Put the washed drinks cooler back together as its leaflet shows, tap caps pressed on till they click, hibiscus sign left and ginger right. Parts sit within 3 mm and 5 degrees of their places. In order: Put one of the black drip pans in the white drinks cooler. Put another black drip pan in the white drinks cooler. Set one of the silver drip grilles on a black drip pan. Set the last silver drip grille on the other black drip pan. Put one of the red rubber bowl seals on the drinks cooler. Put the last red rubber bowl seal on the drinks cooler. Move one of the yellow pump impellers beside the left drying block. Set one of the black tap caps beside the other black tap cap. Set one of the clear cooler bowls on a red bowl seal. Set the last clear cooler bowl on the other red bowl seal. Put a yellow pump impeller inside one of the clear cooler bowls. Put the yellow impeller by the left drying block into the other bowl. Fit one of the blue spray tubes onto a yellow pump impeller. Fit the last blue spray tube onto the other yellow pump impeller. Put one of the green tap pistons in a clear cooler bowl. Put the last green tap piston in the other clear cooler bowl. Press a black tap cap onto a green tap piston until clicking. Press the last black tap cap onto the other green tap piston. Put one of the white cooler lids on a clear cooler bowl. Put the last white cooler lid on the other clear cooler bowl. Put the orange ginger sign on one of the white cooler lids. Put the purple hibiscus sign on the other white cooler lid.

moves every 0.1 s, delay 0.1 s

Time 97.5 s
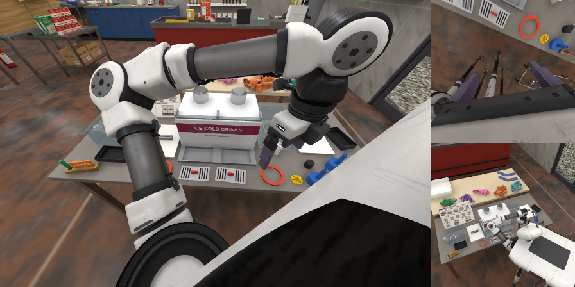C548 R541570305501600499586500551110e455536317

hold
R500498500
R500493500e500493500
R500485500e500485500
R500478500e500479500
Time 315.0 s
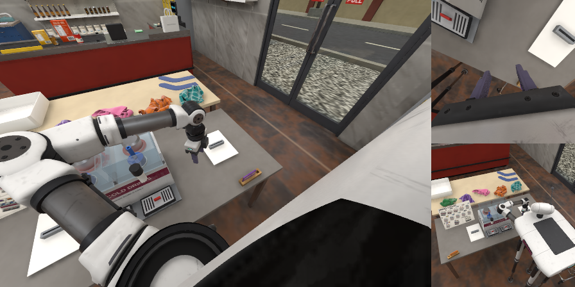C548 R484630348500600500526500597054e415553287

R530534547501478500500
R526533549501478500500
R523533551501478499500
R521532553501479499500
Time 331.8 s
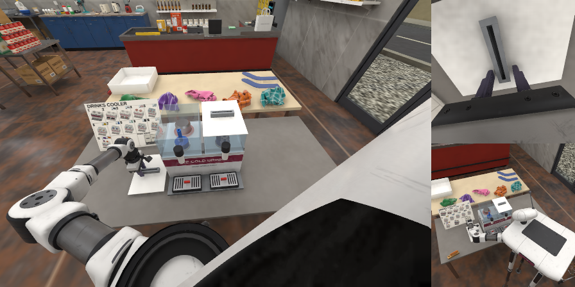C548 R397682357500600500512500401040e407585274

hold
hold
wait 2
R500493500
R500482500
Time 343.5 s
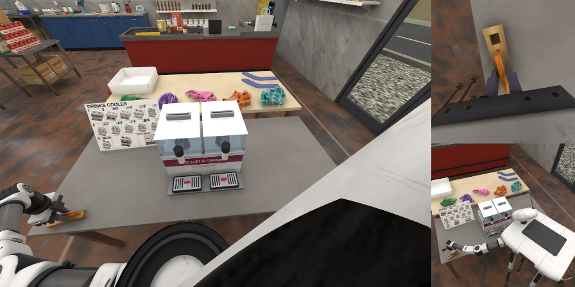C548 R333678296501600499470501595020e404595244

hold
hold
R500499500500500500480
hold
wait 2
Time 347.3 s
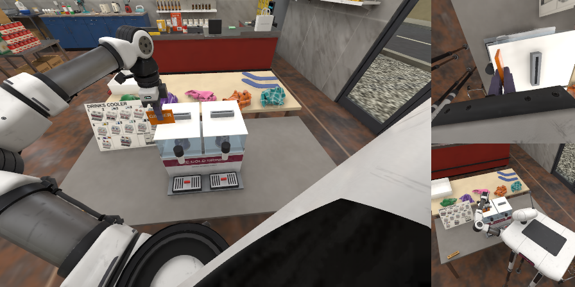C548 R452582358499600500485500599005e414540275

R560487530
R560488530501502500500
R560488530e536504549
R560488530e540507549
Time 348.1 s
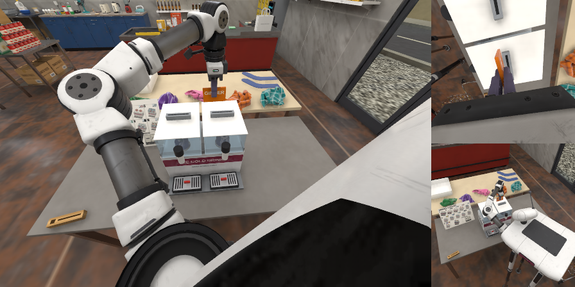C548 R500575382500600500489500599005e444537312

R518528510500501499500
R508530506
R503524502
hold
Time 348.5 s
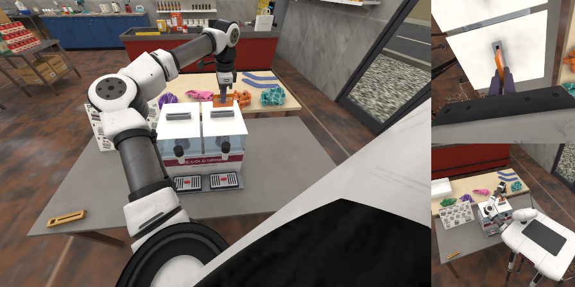C548 R507586386500600500490500599005e450542318

R500503500
hold
hold
R499501498500500501500
R498503497
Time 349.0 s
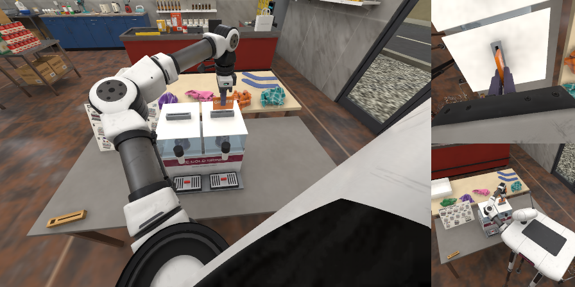C548 R507588386500600500490500599005e449543318

R498504497501500501500
R499505497
R500507498
R500509499
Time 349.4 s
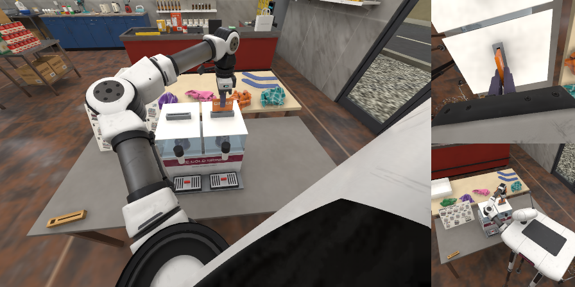C548 R507589385499600501490499599005e448544318

R500507500
hold
hold
hold
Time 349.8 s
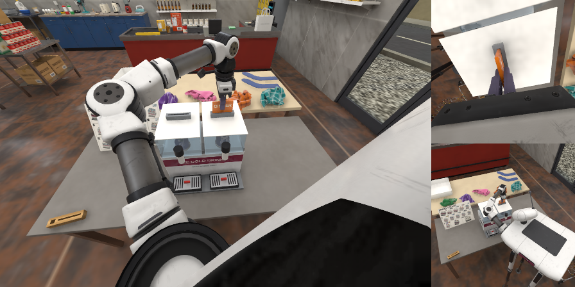C548 R507592385499600501490499599005e447545318

R500503500
R500506500
R499509500
R499508500
R500505500
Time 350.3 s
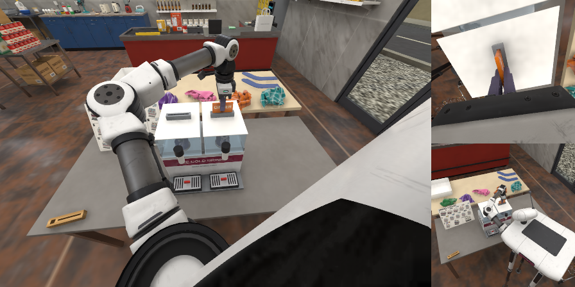C548 R507594385499600501490499599005e447546318

hold
hold
hold
R500501500500500500515
hold
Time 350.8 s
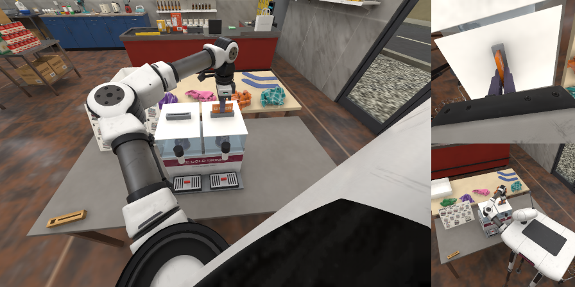C548 R507595385499600501490499599005e447546318

hold
hold
hold
hold
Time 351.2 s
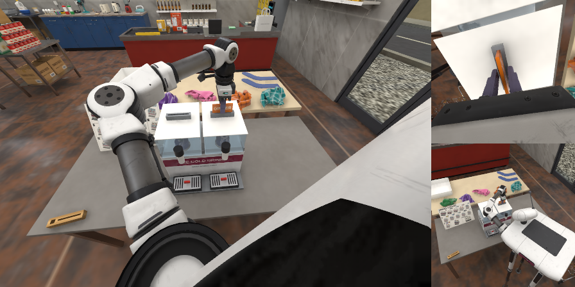C548 R507595385499600501490499599020e447546318

R500498500
R500489500
R500478500
R500469500
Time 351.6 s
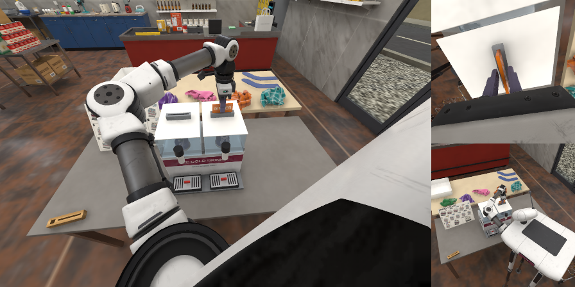C548 R507592385499600501490499599020e447546318

R502465499
R506467497
R512473494
R520486490
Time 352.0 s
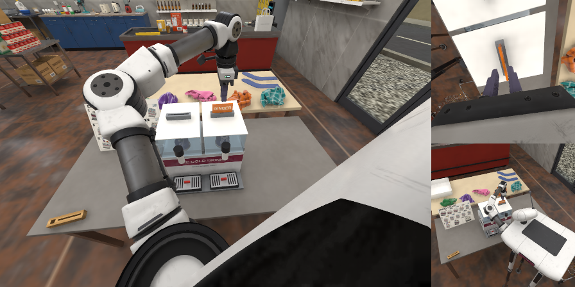C548 R508579384499600501490499599020e450540317

R527500486
R535516482
R541528479
R545535477
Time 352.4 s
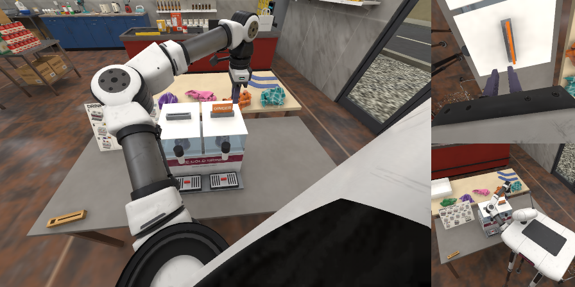C548 R521581378499600501490499599020e454538318

R547537476
R548537475500499499500
R548538475
R548537475
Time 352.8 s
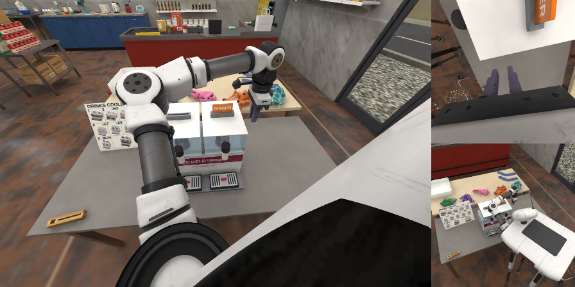C548 R540596368499600501489499599020e461542323

R548538475
R548537475499499499500
R548537475
R548537476
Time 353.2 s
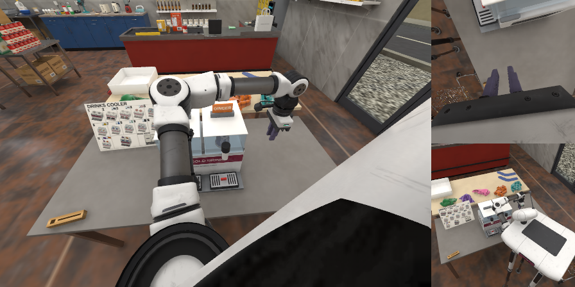C548 R561612358499600500488500599020e473548329

R548537476
R548537476
R548537475500499499500
R548537475
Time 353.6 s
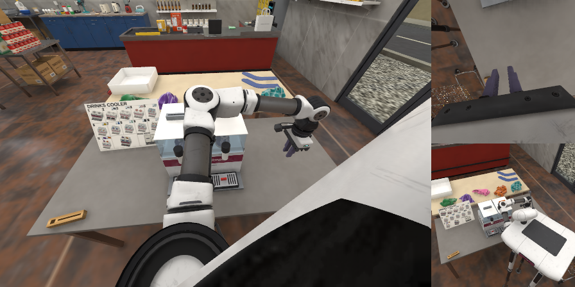C548 R584630346499600500487500599020e495557334

R548536476
R548537476
R549537476501499499500
R549536476
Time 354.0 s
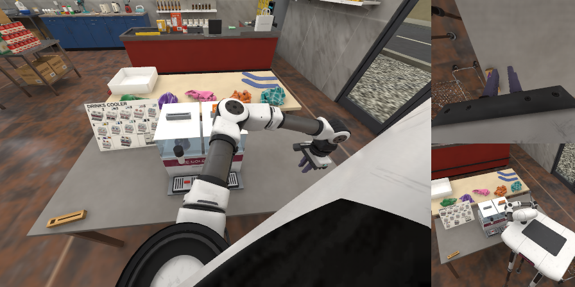C548 R601643337499600500487500599020e510564333

R548536476
R546534477500500499500
R543532479
R534525483
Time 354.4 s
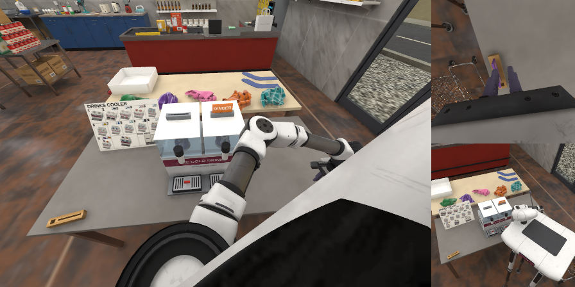C548 R621658327499600500486500599020e531575327

R524518488
R513509495
R505503499
hold
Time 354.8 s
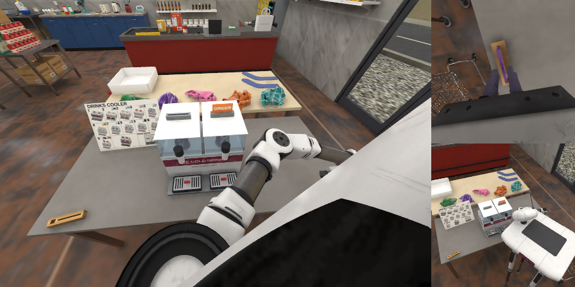C548 R629665323499600500486500599020e542581321

hold
R500508499
R500516498
R499522499
R500522500
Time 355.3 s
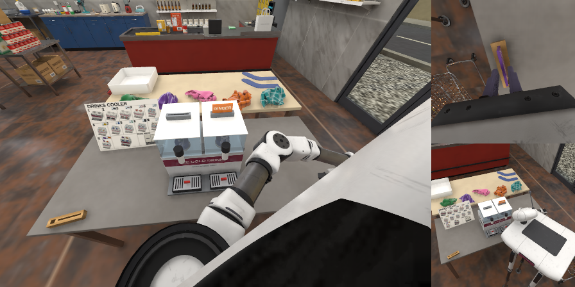C548 R629670322499600500486500599020e543583320

R500520500500500499500
R500517500
R500510501
hold
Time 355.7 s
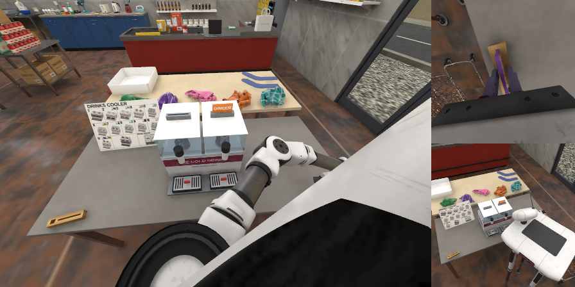C548 R629677323500600500486500599020e544588319

hold
hold
hold
R500500500500500500480
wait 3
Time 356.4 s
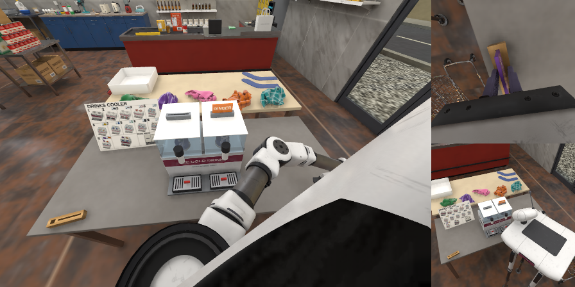C548 R629678323500600500486500599015e544588319

hold
hold
R500498500
R500489500
R500478500
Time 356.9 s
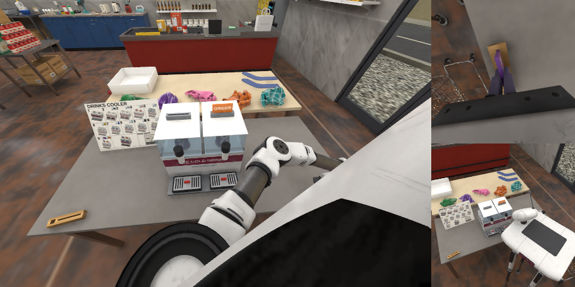C548 R629677322500600500486500599005e544588319

R499465500
R498454500
R495443502
R492437502
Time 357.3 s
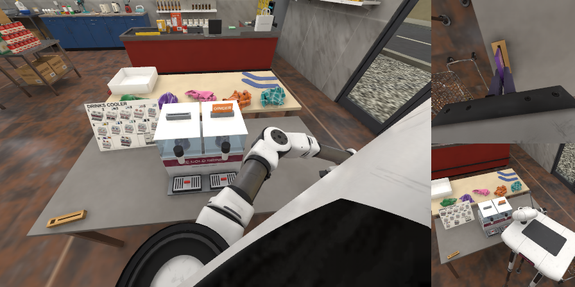C548 R629661323501600500486500599005e541580322

R487435504
R482437505
R476440508500500501500
R472444509
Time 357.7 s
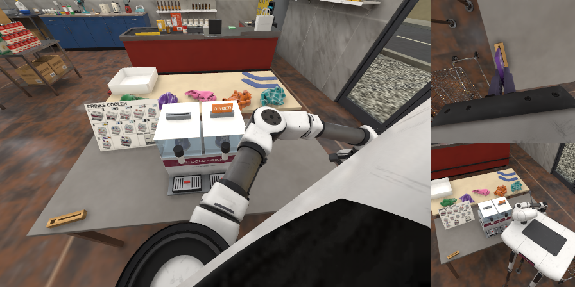C548 R621631325501600501486500599005e531562326

R468451511
R463457512499501501500
R457463515
R451467517
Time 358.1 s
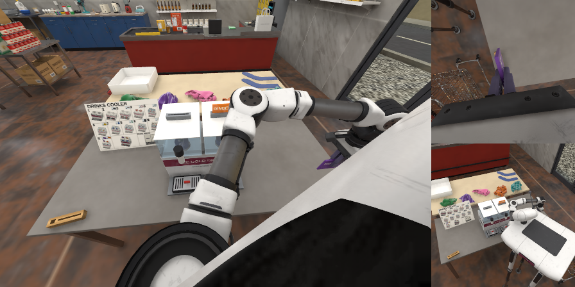C548 R609614329501600500487500599005e520554329

R446472519
R442474520
R440476520
R439477520500501501500e444502501
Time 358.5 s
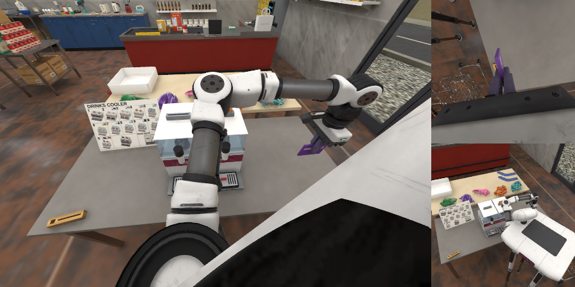C548 R586602337501600500487500599005e498546331

R439479521e445505498
R439481522e446501493
R438482522e448497488
R438482522
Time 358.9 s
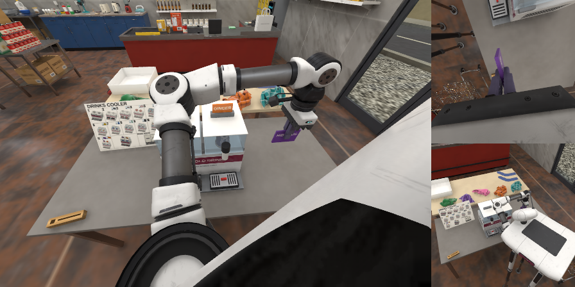C548 R558592346501600501488499599005e469545328

R437484522499500501500
R437486522499501501500
R437488522e457496477
R437489522
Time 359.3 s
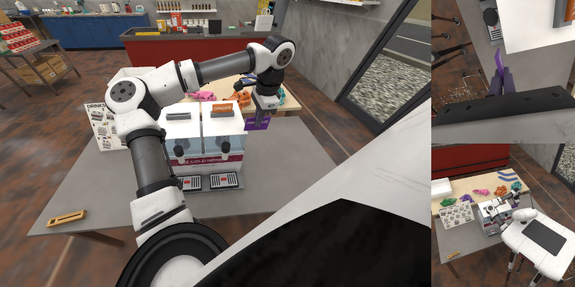C548 R534586354500600500489500599005e454545322

R437490522
R437492523
R436494523
R436494522500501501500
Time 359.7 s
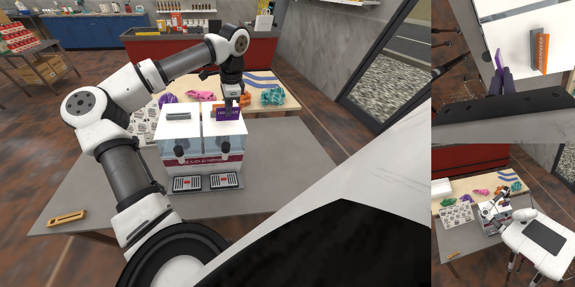C548 R508583363501600500489500599005e439546312

R436495522
R436496523
R437497522
R439498521e488498486
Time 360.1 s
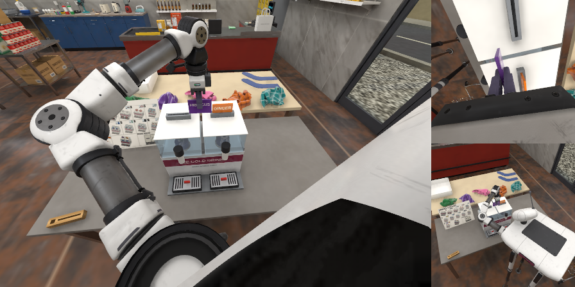C548 R481581372501600500490500599005e429548304

R447504518e491499489
R458510515
R474517510
R487520505
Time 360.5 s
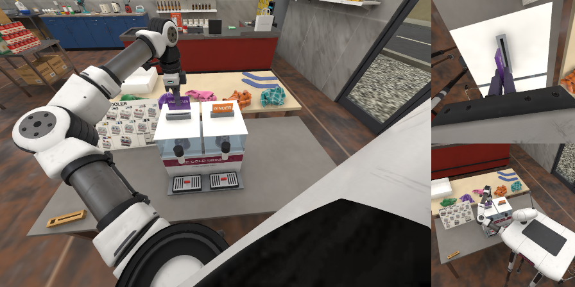C548 R460583379500600500489500599005e425549300

R496514502
R499505500
R500500500
hold
hold
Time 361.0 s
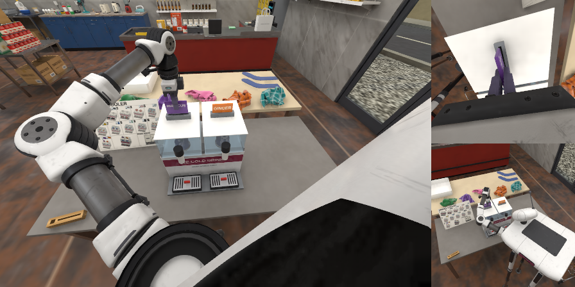C548 R458588380500600500489500599005e423552299

R500502501
R499505501500500499500
R499508501
R499509500
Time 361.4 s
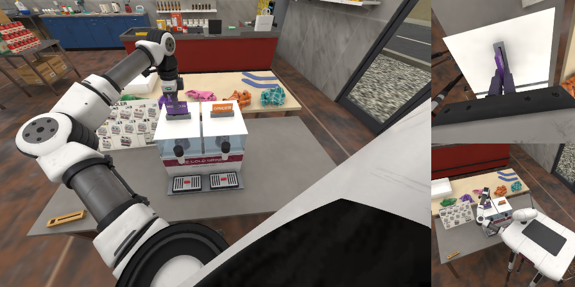C548 R458590380501600500489500599005e423553299

R500506500
hold
R500500500
hold
R500501500
R500504500
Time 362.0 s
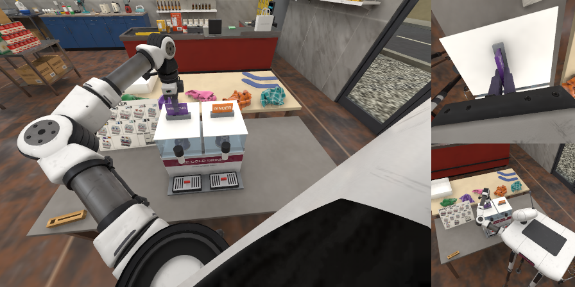C548 R458592380501600500489500599005e423554299

R500506500
R500508500
R500508500
R500505500
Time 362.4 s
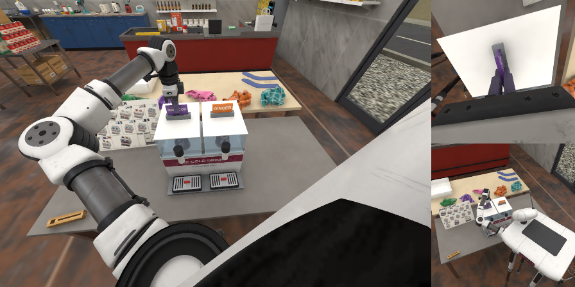C548 R458594380501600500489500599005e422555299

hold
hold
R500502500500500500540
R500502500500500501540
R500502500500500501540
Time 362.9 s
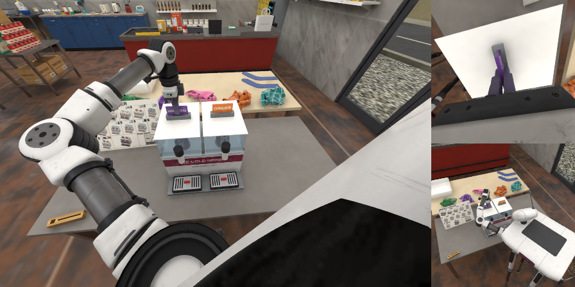C548 R458595380502600501490500599005e422555299

R500502500500500501540
R500502500500500500540
R500500500500500500540
R500500500500500500527
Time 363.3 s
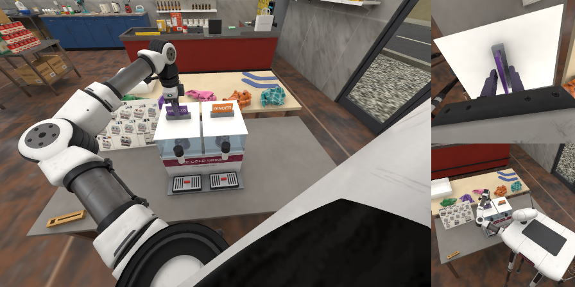C548 R458595380501600501490499599033e422555299

hold
hold
hold
R500494500
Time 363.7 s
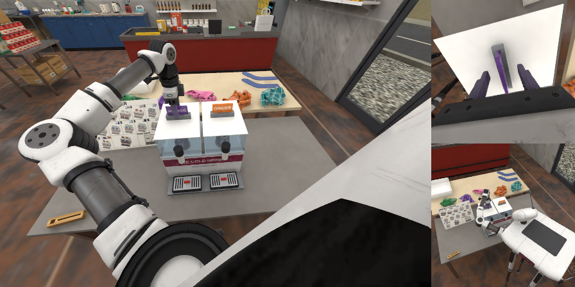C548 R458595380501600501490499599060e422555299

R500485500
R501477500
R501474500
R501475495
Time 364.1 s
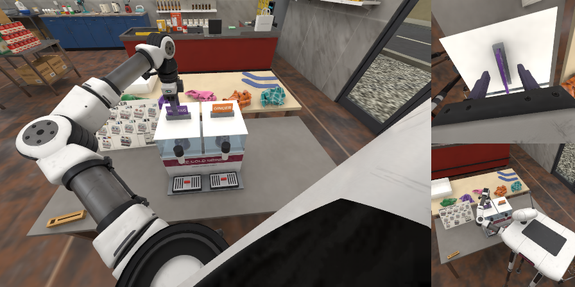C548 R458590380501600501490499599060e423553299

R503480487
R506484474
R509487462499500500500
R511488455
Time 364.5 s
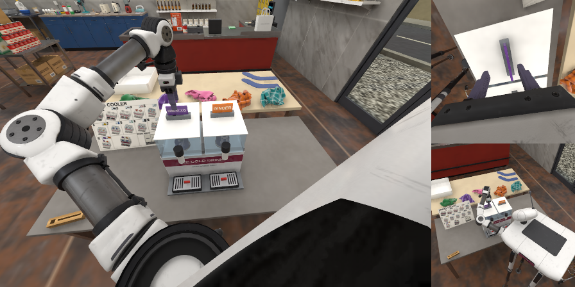C548 R459581375501600501490499599060e422548296

R512490453
R510492457
R508494466
R505496479
